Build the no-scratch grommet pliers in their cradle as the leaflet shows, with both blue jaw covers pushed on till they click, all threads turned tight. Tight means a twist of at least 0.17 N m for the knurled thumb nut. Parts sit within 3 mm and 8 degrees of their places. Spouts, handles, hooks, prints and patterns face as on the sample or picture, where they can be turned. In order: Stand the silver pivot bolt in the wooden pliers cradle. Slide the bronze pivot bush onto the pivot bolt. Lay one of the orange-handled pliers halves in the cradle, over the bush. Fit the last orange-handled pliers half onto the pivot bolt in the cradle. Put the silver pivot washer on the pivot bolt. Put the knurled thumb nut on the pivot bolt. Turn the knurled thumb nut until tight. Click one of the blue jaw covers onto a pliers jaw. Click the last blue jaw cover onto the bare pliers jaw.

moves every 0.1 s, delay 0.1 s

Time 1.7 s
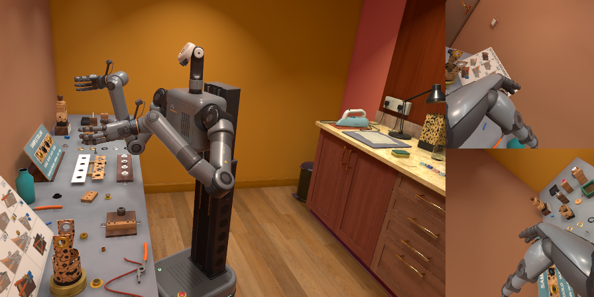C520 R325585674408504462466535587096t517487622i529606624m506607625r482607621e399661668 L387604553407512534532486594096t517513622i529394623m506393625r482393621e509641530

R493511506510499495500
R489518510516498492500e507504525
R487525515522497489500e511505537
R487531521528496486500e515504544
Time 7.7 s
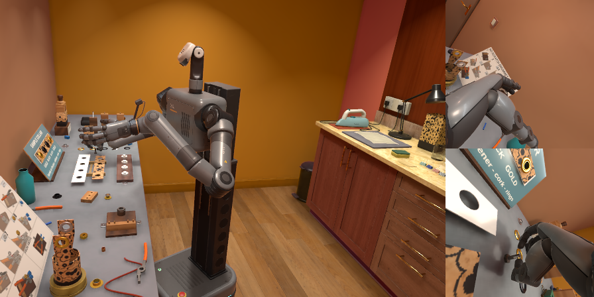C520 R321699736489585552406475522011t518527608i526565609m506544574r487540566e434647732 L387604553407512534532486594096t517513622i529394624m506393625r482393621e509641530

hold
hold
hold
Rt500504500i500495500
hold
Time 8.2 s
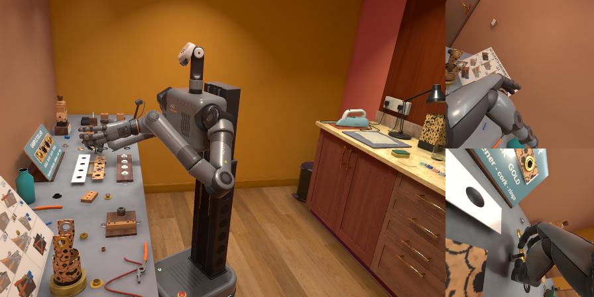C520 R321700736489585552406475521010t518528608i526565609m506544574r487540566e434647732 L387604553407512534532486594096t517513622i529394624m506393625r482393621e509641530

Rt500504500
Ri500495500
Ri500495500
Rt500501500i500495500
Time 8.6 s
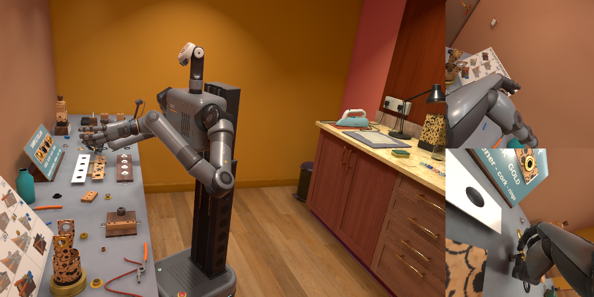C520 R321700736489585552406475521002t518532608i525558609m506544574r487540566e434647732 L387604553407512534532486594096t517513622i529394624m506393625r482393621e509641530

Rt500503500i500495500
Rt500504500i500495500
Rt500504500i500495500
Rt500501499i500499499
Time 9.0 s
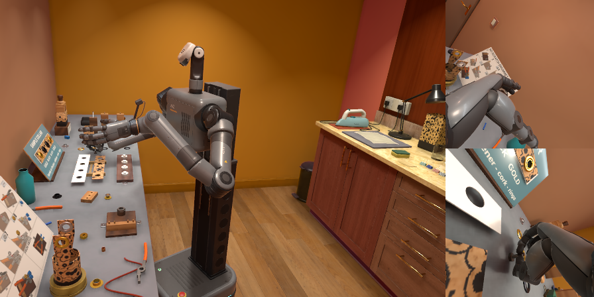C520 R320700736489585552406475521000t517534608i524553610m506544574r487540566e434647732 L387604553407512534532486594096t517513622i529394624m506393625r482393621e509641530

Rt501503498i500498498m500500498r500500499
Ri500497497m500500497r500500497
Rt501505498i500496498m500500497
Rm500500497r500500497
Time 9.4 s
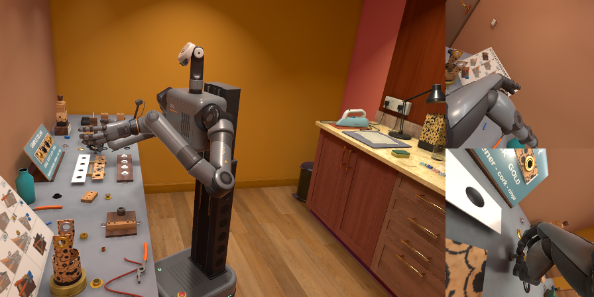C520 R320700736489585552406475521000t518534608i524553608m506544572r487540564e434647732 L387604553407512534532486594096t517513622i529394624m506393625r482393621e509641530

Rm500500497r500500497
Rm500500497
Rm500500497r500500497
R500498500
R500494500m500500497r500501498e499495504
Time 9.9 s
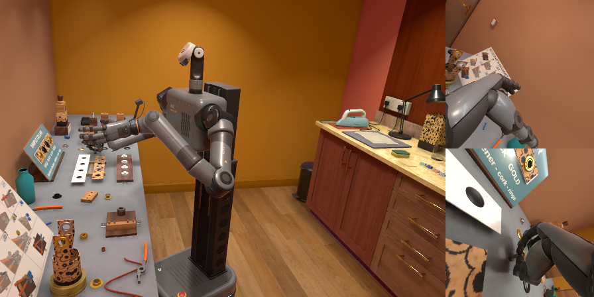C520 R320700736489585552406475521000t517534608i524553609m506544568r487540560e434647732 L387604553407512534532486594096t517513622i529394624m506393625r482393621e509641530

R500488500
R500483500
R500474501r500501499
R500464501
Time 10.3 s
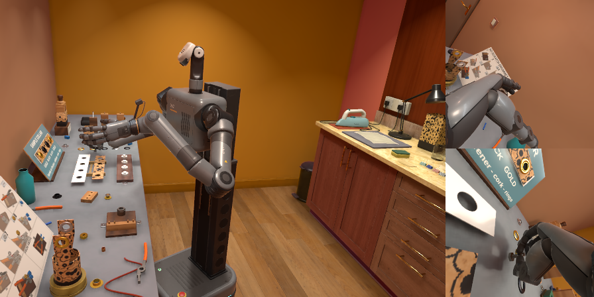C520 R320694736489585552406475521000t517534608i524553609m506544565r487541559e434644734 L387604553407512534532486594096t517513622i529394623m506393625r482393621e509641530

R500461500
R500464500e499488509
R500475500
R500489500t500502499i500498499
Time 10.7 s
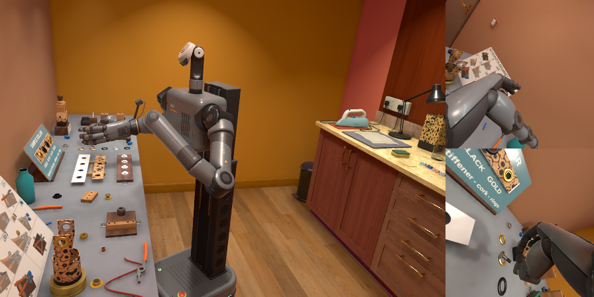C520 R321680736489585552406475521000t518537607i524550607m506544565r487542558e434641737 L387604553407512534532486594096t517513622i529394623m506393625r482393621e509641530

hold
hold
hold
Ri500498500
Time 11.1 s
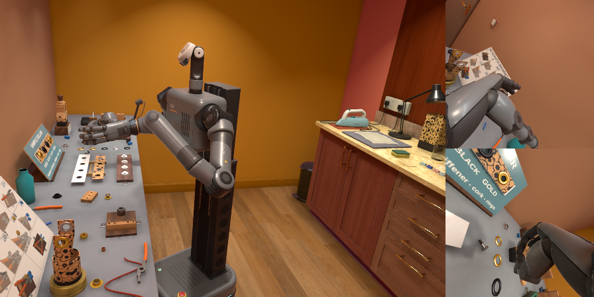C520 R320677736489585552406475521000t518538606i524550607m506544565r487542558e434640738 L387604553407512534532486594096t517513622i529394623m506393625r482393621e509641530

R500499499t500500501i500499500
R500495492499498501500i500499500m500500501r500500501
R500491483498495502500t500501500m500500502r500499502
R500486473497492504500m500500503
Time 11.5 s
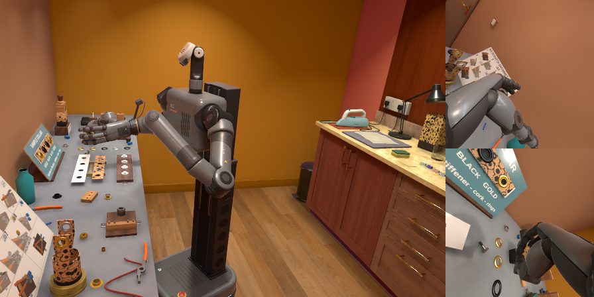C520 R320675733486585550405474518000t517537607i524550608m506544566r487542559e435640738 L387604553407512534532486594096t517513622i529394624m506393625r482393621e509641530

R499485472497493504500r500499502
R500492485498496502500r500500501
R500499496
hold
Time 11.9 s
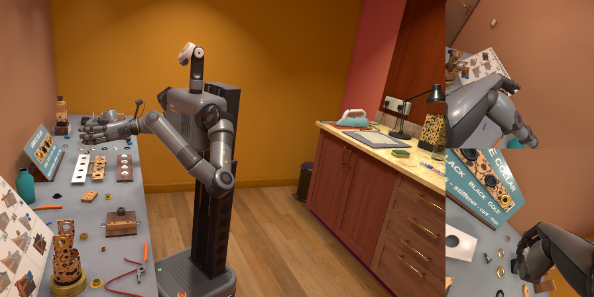C520 R321671725480586547405471512000t517537607i524550608m506544568r487541561e436640738 L387604552407512534532486594096t517513622i529394623m506393625r482393621e509641530

hold
R500497495499498501500t500499500i500502500m500500501r500500501
R500492486498496502500t500493501i501510501m500500504r500499503
R500487476497494503500t500488502i502517501m500500506r500499505
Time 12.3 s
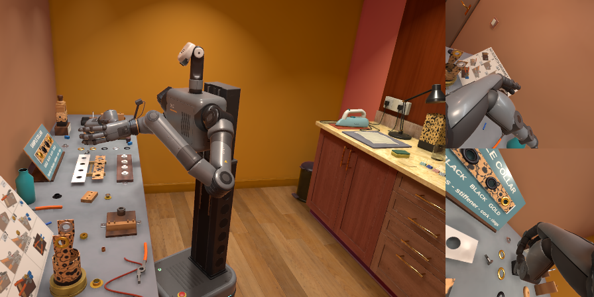C520 R320670722477586545405470510000t517536607i524553608m506544570r487541562e436640738 L387604553407512534532486594096t517513622i529394624m506393625r482393621e509641530

R500483468496491504500t500488501i502516501r500499505
R499480462495489504500m500500503
R499478458495488505500t500496499e497497502
R499477456494487505500
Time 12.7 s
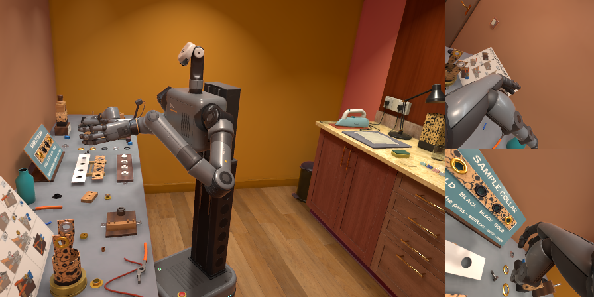C520 R320662706466587534407464498015t517524608i526568609m506544575r487540567e436640738 L387604553407512534532486594096t517513622i529394624m506393625r482393621e509641530

R499478456493487504500
R498477457493488504500
R498477456493488505500
R498477456493487504500e487499500
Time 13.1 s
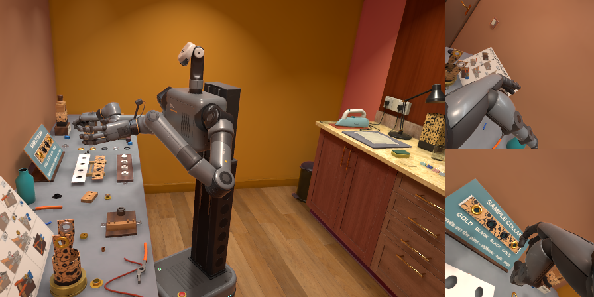C520 R320652686455588518411458484016t517524608i526569609m506544575r487540567e432640737 L387604553407512534532486594096t517513622i529394624m506393625r482393621e509641530

R499478457493487504500e485496501
R499478457493487504500e482498499
R498478457493487503500
R497477457493487503500
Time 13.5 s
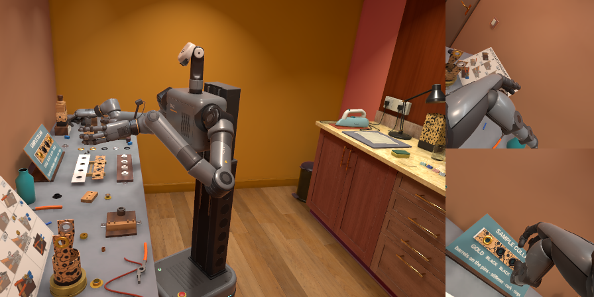C520 R320642666449586499417451472016t517524608i526569609m506544575r487540567e424639736 L387604553407512534532486594096t517513622i529394624m506393625r482393621e509641530

R498478457492488503500
R498478457492488502500
R498478458493488502500
R498482464494489502500
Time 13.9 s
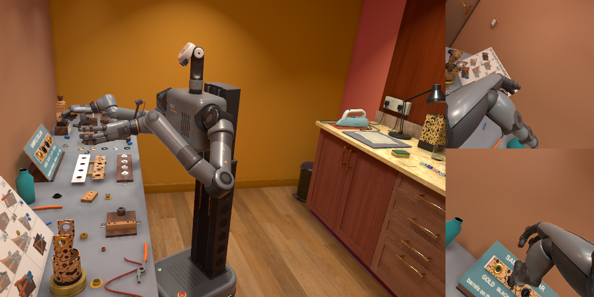C520 R320632647449584481425445463016t517524608i526569609m506544575r487540567e413639733 L387604553407512534532486594096t517513622i529394624m506393625r482393621e509641530

R498486473495491501500e483495496
R499491484496495500500e490495498
R500496494498498500500
hold
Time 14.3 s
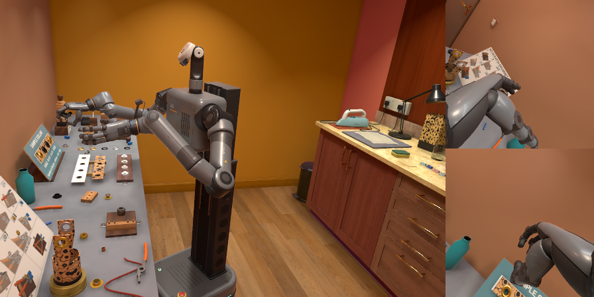C520 R320628638450582472428443460016t517524608i526569609m506544575r487540567e408638731 L387604553407512534532486594096t517513622i529394624m506393625r482393621e510641530

hold
hold
hold
L499499502503501501500
L499497504507503503500e500501501
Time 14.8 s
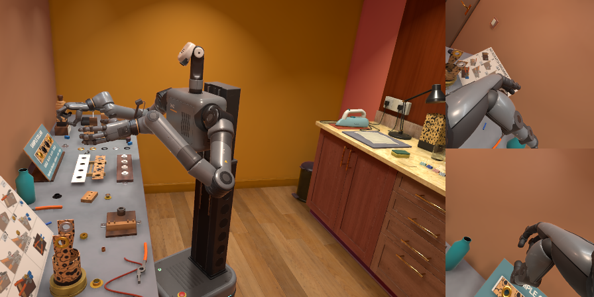C520 R320628638450582472428443460016t517524608i526569609m506544575r487540567e408638731 L387604553407512534532485594096t517513622i529394623m506393625r482393621e509641530

L498495506511505504500e502500500
L497493507515507506500e502500500
L497491508520508508500e503502501
L498488508524509509500e504502501
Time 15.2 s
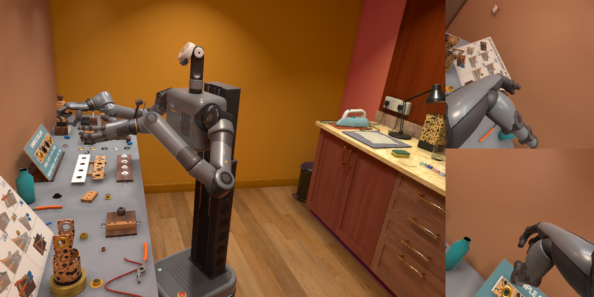C520 R320628638450582472428443460016t517524608i526569609m506544575r487540567e408638731 L386601556409497542541471586096t517513622i529394623m506393625r482393621e510641530

L500483506529510510500e504502502
L502478502534511512500e505502502
L503474496539512513500e505503502
L505471488543512514500e505503503
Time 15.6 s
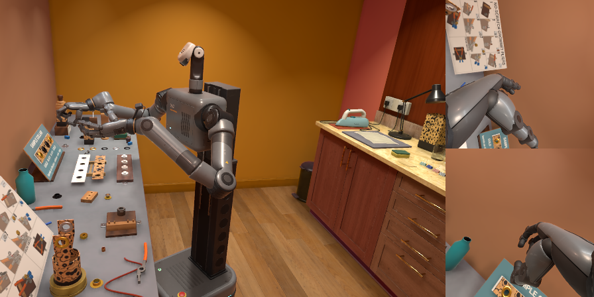C520 R320628638450582472428443460016t517524608i526569609m506544575r487540567e408638731 L386591558421460545561446559096t517513622i529394623m506393625r482393621e512642531

L508469478547512516500e506503503
L511469466550511518500e506503503
L514471453553511519500e506504503
L518474440556510521500e506504504
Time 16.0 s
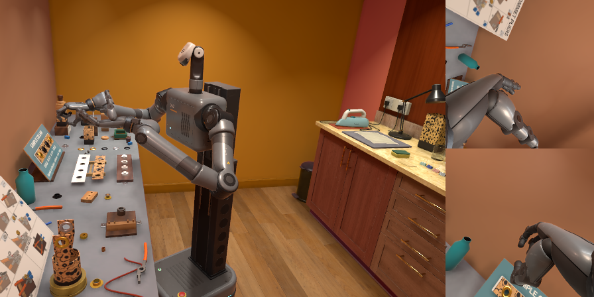C520 R320628638450582472428443460016t517524608i526569609m506544575r487540567e408638731 L392576545444418511583444504096t517513622i529394623m506393625r482393621e514644532

L522481426557508524500e506504504
L527491417557506527500e505505504
L533501411556504531500e503506505
L538513406555500533500e501506506
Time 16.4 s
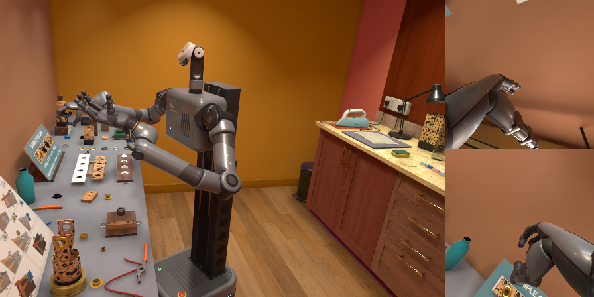C520 R320628638450582472428443460016t517524608i526569609m506544575r487540567e408638731 L405569510477421444594498465096t517513622i529394623m506393625r482393621e516645534

L543526406552496535500e500506505
L548537411549493537500e498506505
L552544419545489538500e494507505
L554544430542484538500e487507505
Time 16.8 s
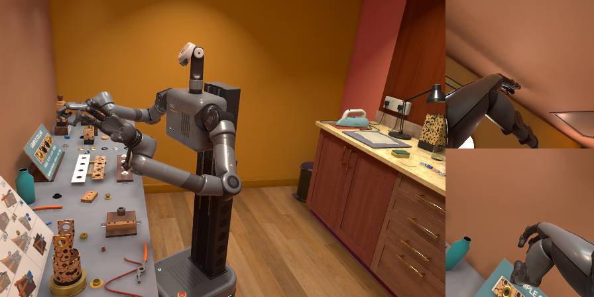C520 R320628638450582472428443460016t517524608i526569609m506544575r487540567e408638731 L427583470513479403575566496096t517513622i529394623m506393625r482393621e516647536

L553540444539480537500e474508506
L546535459539478535500e460508507
L533535474539481532500
L517538489539486527500
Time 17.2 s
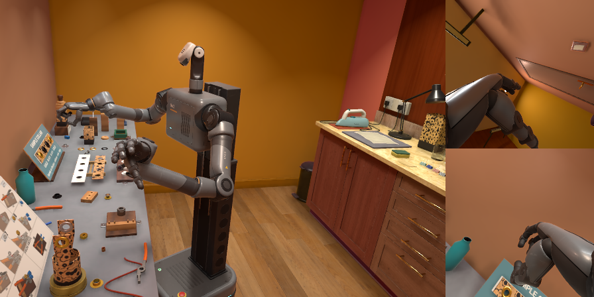C520 R320628638450582472428443460016t517524608i526569609m506544575r487540567e408638731 L449601449533539414529583548096t517513622i529394623m506393625r482393621e507650537

L502540502538492522500
L490539512536497517500e452496512
L482535518532500514500e457494513
R500500500 L478529521528502512500e465493512
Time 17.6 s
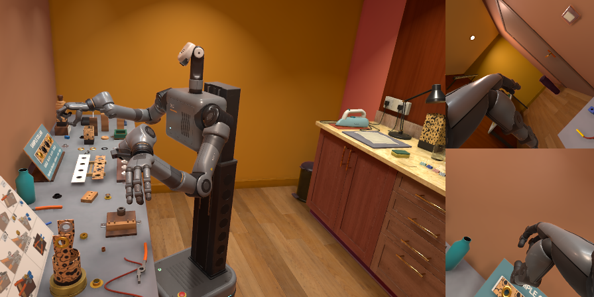C520 R320628638450582472428443460016t517524608i526569609m506544575r487540567e408638731 L450622451515590460492542590096t517513622i529394623m506393625r482393621e482649542

L479523521523504509500e473493510
L482517519518505506500
L486511515513504505500
L491506510508502503500
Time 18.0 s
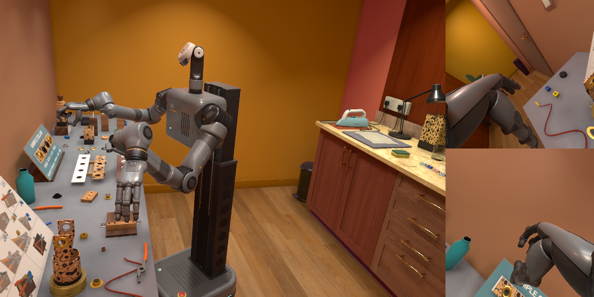C520 R320628638450582472428443460016t517524608i526569609m506544575r487540567e408638731 L441632460500599490494510599096t517513622i529394623m506393625r482393621e472647545

L496503505504501501500
hold
hold
hold
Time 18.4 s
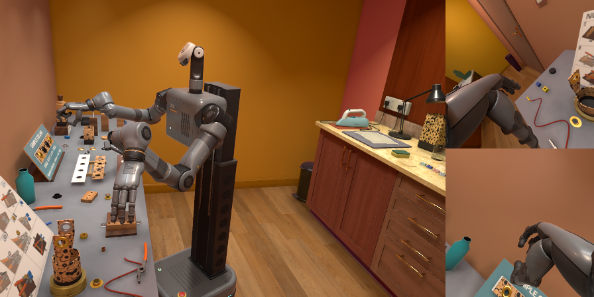C520 R320628638450582472428443460016t517524608i526569609m506544575r487540567e408638731 L439633462498600495495505600096t517513622i529394623m506393625r482393621e471647546

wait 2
Lm500510501r500503501
Lm500534493r502523499
Li500501500m500555472r505557482
Lm500550457r505560457
Lm500528462r502539449
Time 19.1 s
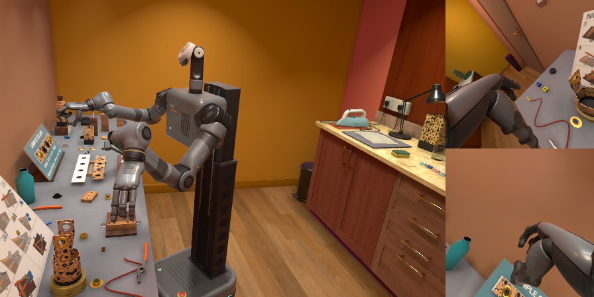C520 R320628638450582472428443460016t517524608i526569609m506544575r487540567e408638731 L439633462498600495495505600079t517513622i529395624m506439609r486435614e471647546

Lr500513464
Lm500503492
Lm500500495r500500495
Lm500500496
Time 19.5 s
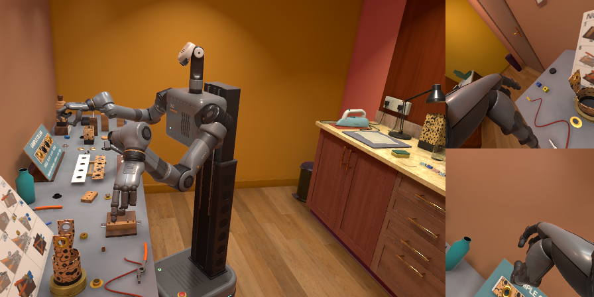C520 R320628638450582472428443460016t517524608i526569609m506544575r487540567e408638731 L439633462498600495495505600071t517513622i529395624m506457578r487460568e471647546

B500500496
B500500491
B501500483
B501500477
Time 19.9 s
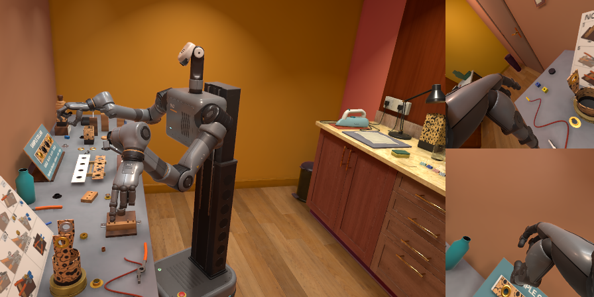C520 R320628641450582473428443461016t517524608i526569609m506544575r487540567e410638733 L436633463498600495496505600071t517513622i529395624m506456575r487460567e469647546

R500500501 B501500471
R500500502 L499499501 B501500467
L499499501 B501500462
B502500457
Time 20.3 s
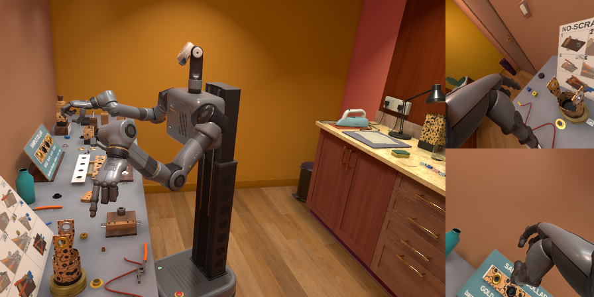C520 R320628656447582477425443468016t517524608i526569609m506544575r487540567e419638740 L419633468498600495505505600071t517513622i529395624m506456575r487460567e459646548

B502500451
L499500500 B502500446
B502500442
B502500438
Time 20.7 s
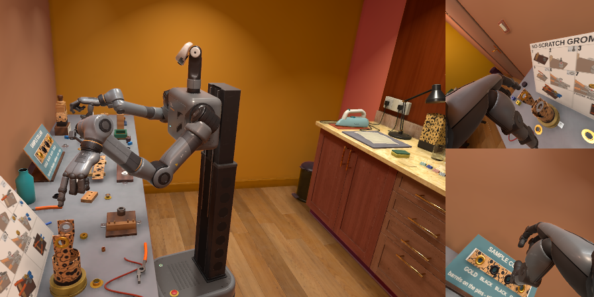C520 R323628680445582486421443480016t517524608i526569609m506544575r487540567e434638748 L392633479497600496521505598071t517513622i529395623m506456575r487460567e443646553

R501500501 B502500434
B503500430
L500500501 B503500427
B503500424
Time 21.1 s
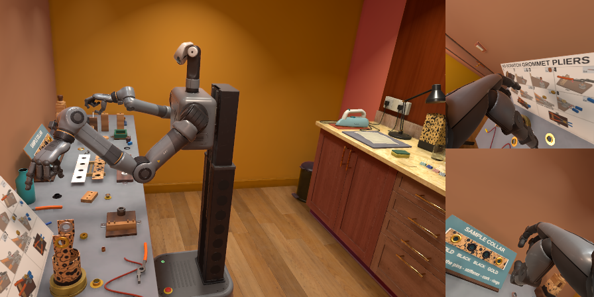C520 R333628712443582497418443496016t517524608i526569609m506544575r487540567e456638756 L360633501496600496540505592071t517513622i529395623m506456575r487460567e424646563

B503500421
B503500419
B503500417
B503500415
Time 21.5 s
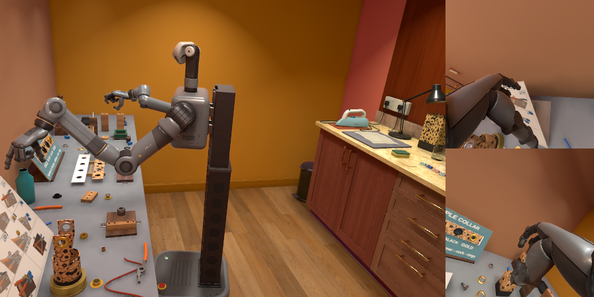C520 R352628746444582511419443516016t517524608i526569609m506544575r487540567e483638759 L329633535495600497560505580071t517513622i529395623m506456575r487460567e405646580

B503500414
B503500413
B503500413
L500499500 B503500414
